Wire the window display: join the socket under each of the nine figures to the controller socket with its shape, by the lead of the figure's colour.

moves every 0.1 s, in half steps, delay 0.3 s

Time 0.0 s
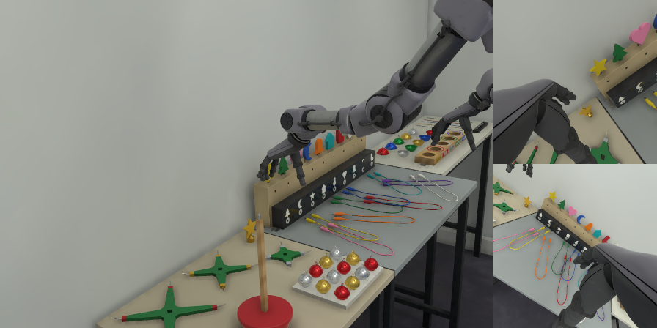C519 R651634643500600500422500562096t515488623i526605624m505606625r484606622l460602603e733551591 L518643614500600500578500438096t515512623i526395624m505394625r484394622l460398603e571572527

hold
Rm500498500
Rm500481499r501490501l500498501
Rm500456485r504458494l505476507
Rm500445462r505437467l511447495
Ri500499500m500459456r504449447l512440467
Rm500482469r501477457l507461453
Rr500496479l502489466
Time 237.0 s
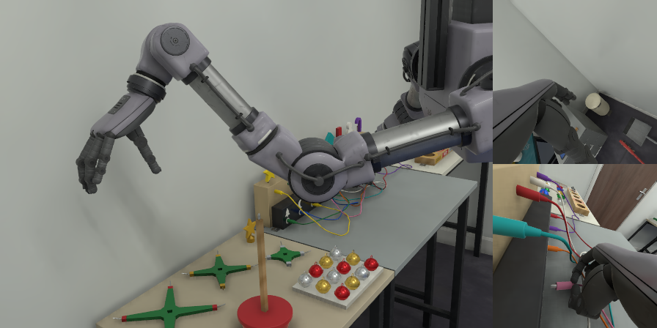C519 R593697717489598519592503539000t514537609i521551610m505544568r489541561l473538555e617607641 L440576460506599491586500550096t515512623i526395624m505394625r484394622l460398603e520579460

R496500506501506502500
R491500510502512504500
R489500509501510502500
R488500507
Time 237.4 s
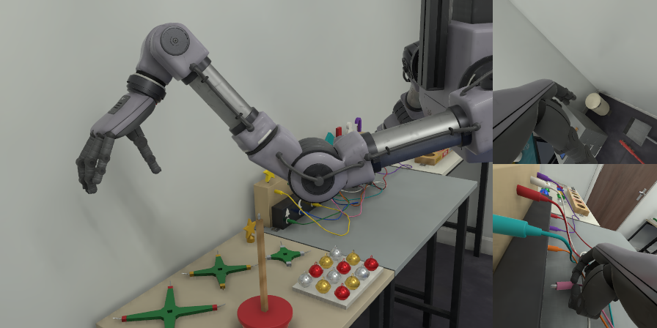C519 R592697718489598519592502540000t514537609i521551610m505544566r488542559l472539553e617607641 L440576460506599491586499550096t515512623i526395624m505394625r484394622l460398603e520579460

R492500506
R494500507
R494496507
R493494505
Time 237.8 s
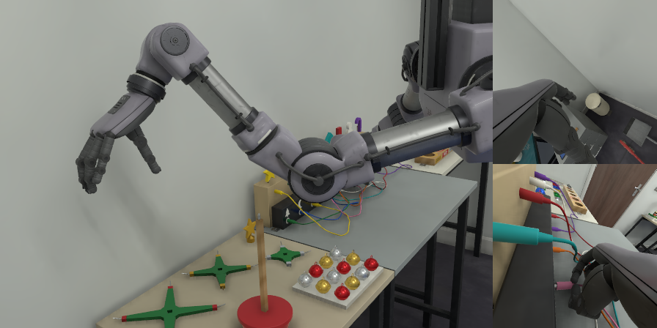C519 R590697719489597520594503534000t514537609i521551610m505544566r488542558l472539553e612609640 L440576460506599491586500550096t515512623i526395624m505394625r484394622l460398603e520579460

R482492510
R472492516t503506497
R465492519501500502500t503507497i499493496
R463490520i499491495m500501499
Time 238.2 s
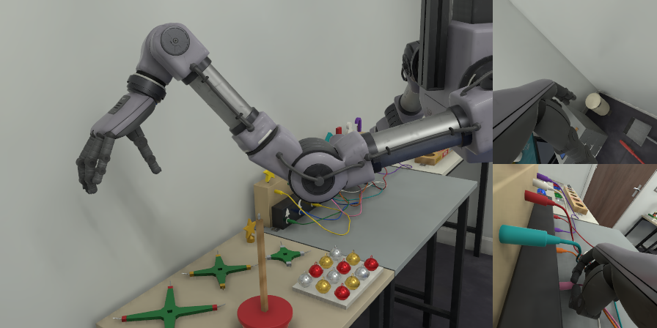C519 R590696720489597520594503534000t513538609i521551610m505544566r488542558l472539553e610610640 L440576460506599491586499550096t515512623i526395624m505394625r484394622l460398603e520579460

R468490518t504507497i499490494
R468490518i499489493
R468490518t506507497i499488493
R472490516t506507497
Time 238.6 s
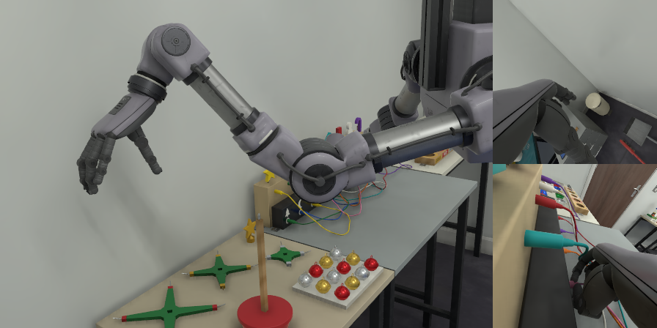C519 R587696722490598520594503533000t511540608i521553611m505544566r488542558l472539553e603611639 L440576460506599491586499550096t515512623i526395624m505394625r484394622l460398603e520579460

R490492506t507508496i499487492m500500499r500500499l500500499
R507498497
R509498496t507509495i499486491m500500499
hold
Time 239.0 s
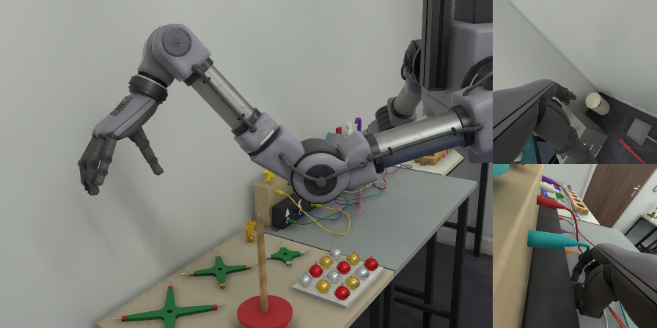C519 R587696722490597520594503533000t510541607i521554611m505545565r488542558l472539553e601612639 L441577460506599491586499550096t515512623i526395624m505394625r484394622l460398603e520579460

Rt505511494i499486491m500500499r500501498l500501499
R500500500
hold
hold
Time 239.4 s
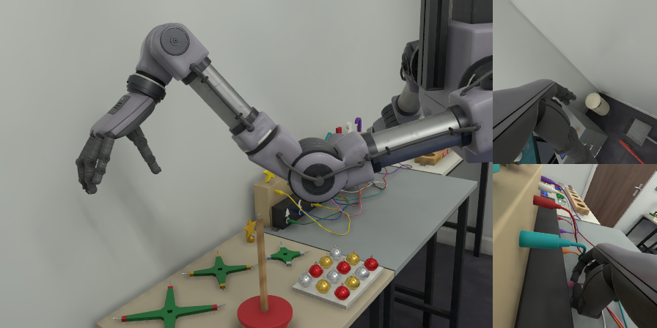C519 R588696722489597521594504534000t512539608i521553611m505545564r488542558l472539552e607610640 L440576460506599491586499551096t515512623i526395624m505394625r484394622l460398603e520579460

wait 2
R503500497t505509495i499490492r500500501
R505500496t504499499i500502497m500499504r500498504l500498503
R510498492504492494500t503486501i502516499m500498508r500498508l501497506
R512496488506484489500t502482501i502521500m500500507r500500507l500499506
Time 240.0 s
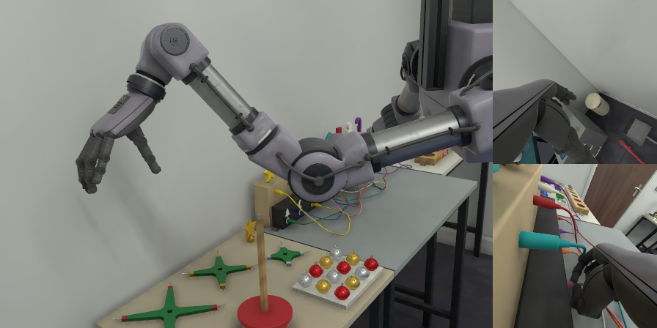C519 R588696722489597520594504534000t512539608i521552611m505545564r488543556l472540551e607611640 L440576460506599491586499550096t515512623i526395624m505394625r484394622l460398603e520579460

R517490484511476485500t501482502i502519501m500500506r500499506l500499505
R520482481512470482500t500490501i501509500m500500504l500500503
R522472476513468479500t500497499m500500503
R521464472513468479500
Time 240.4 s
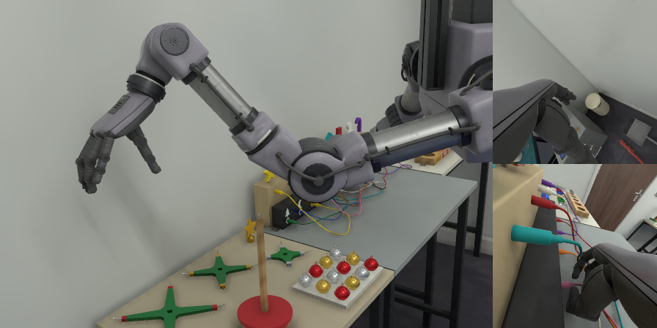C519 R590696720492597522592499539011t515528609i523565610m505543570r489541563l473538557e612610640 L440576460506599491586499550096t515512623i526395624m505394625r484394622l460398603e520579460

R518460464513468479500
R516460461513470479500
R513460458513470479500
R510460457513468479500
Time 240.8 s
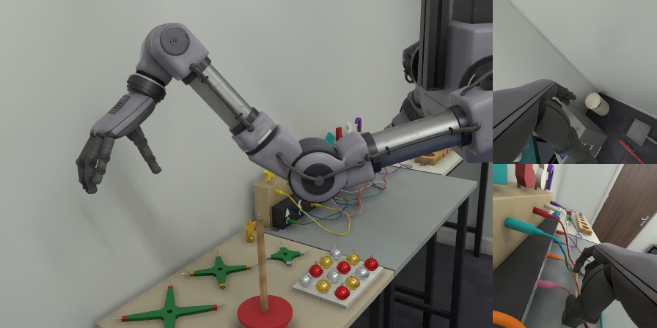C519 R594690716500595530580482557025t515519609i523574610m505544574r489540566l473538559e626603642 L440576460506599491586499550096t515512623i526395624m505394625r484394622l460398603e520579460

R509460455513470479500
R510462457512472482500
R507468465509476485500
R506476474508482488500
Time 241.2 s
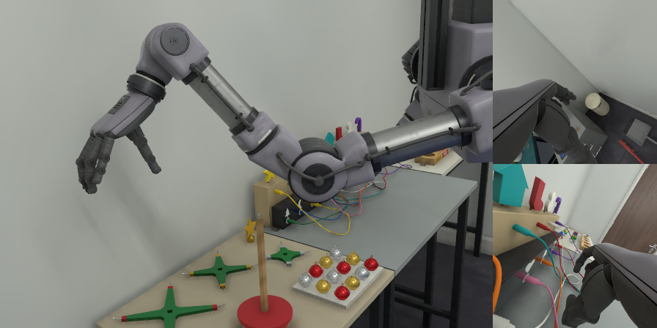C519 R597681707506591540562465570025t515519608i523574610m505544574r489540566l473538559e635593645 L440576460506599491586499550096t515512623i526395624m505394625r484394622l460398603e520579460

R504484483505490491500
R504490488502494495500
hold
hold
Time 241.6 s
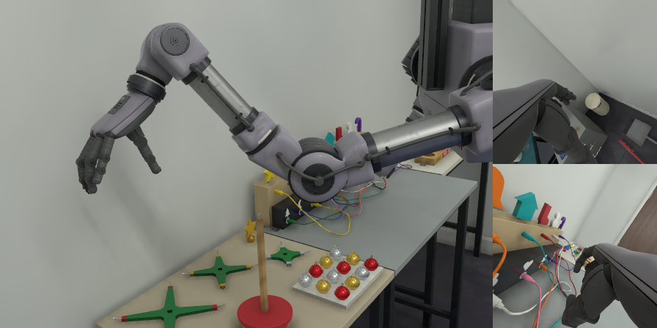C519 R599674700508587548544454577025t515519608i523574610m505544574r489540566l473538559e639586646 L440576460506599491586499550096t515512623i526395624m505394625r484394622l460398603e520579460

hold
R500500500
hold
hold
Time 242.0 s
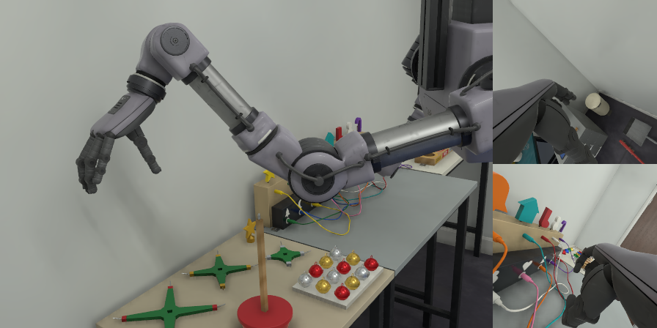C519 R599673698509587549541452577025t515519608i523574610m505544574r489540566l473538559e640585646 L440576460506599491586499550096t515512623i526395624m505394625r484394622l460398603e520579460

hold
hold
hold
hold
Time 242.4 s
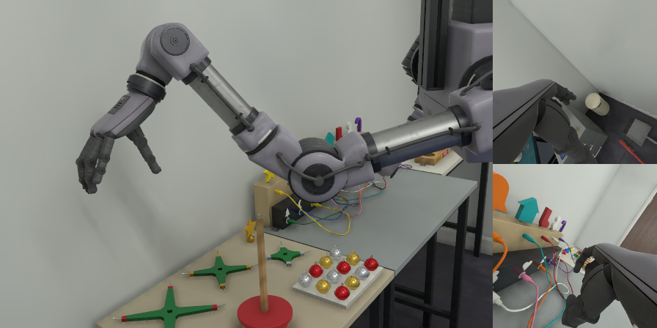C519 R599673698509587549541452577025t515519608i523574610m505544574r489540566l473538559e640585646 L440576460506599491586499550096t515512623i526395624m505394625r484394622l460398603e520579460

hold
hold
hold
hold
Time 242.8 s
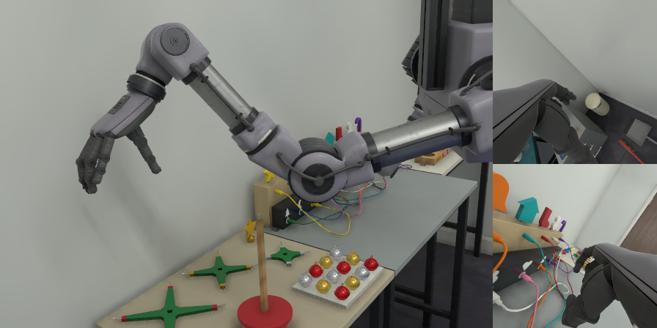C519 R599673698509587549541452577025t515519608i523574610m505544574r489540566l473538559e640585646 L440576460506599491586499550096t515512623i526395624m505394625r484394622l460398603e520579460

done
